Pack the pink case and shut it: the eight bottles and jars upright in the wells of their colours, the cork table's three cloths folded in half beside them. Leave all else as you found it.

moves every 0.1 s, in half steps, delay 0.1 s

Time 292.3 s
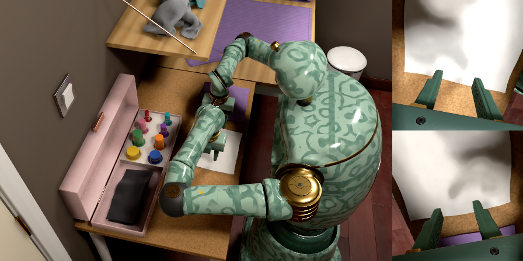C550 R521768484498600494403500524047e550726552 L513768447502600507597500476046e488717375

hold
R502506499 L500508500
R502516499 L502516499
R502522499 L502522499
R503526501 L502524499501500502500
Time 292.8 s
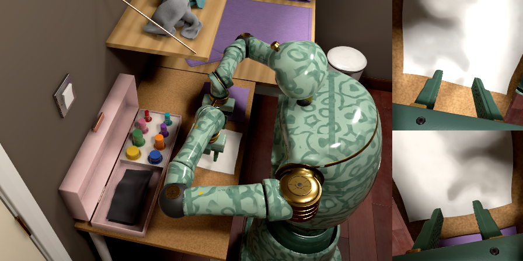C550 R521769484499600494403500524047e550727552 L513770447502600507597500476046e488719375

R503526501 L500524500e506526498
R502522499498502501500 L502522499
R500516500 L501518497
R500514500 L499514498
hold
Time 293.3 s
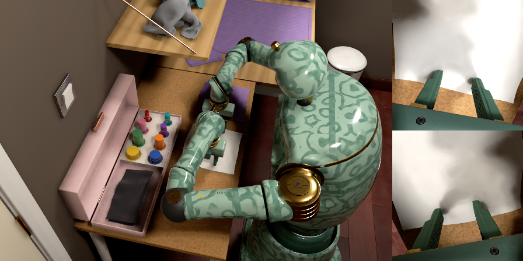C550 R521776484498600493403500525047e553732552 L513776447501600507597501476046e489725374

hold
hold
hold
R500500500 L503500501
R500502500 L503502501
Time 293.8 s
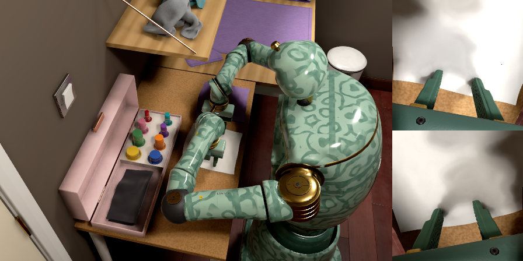C550 R521777484498600493403500525047e553733552 L513777447501600507597500476046e489725374

R502504499 L502504499
R502504499 L500504500
R502504499 L500504500
R502504499 L500504500
R502504499500500500493 L500504500500500500494
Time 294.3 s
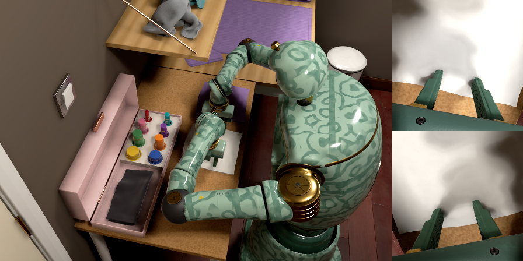C550 R521778484498600493403500525047e553733552 L513778447501600507597500476046e490726374

hold
hold
hold
R500504500500500500493 L500504500500500500493
hold
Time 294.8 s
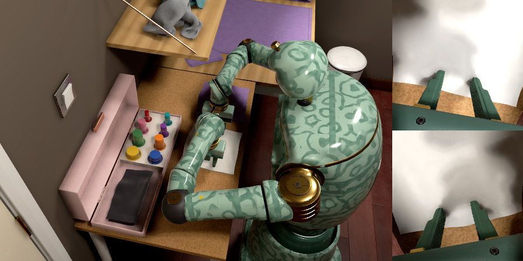C550 R521778484498600493403500525040e553733552 L513778447501600507597500476040e490726374

hold
hold
R500504500500500500493 L500504500500500500493
hold
hold
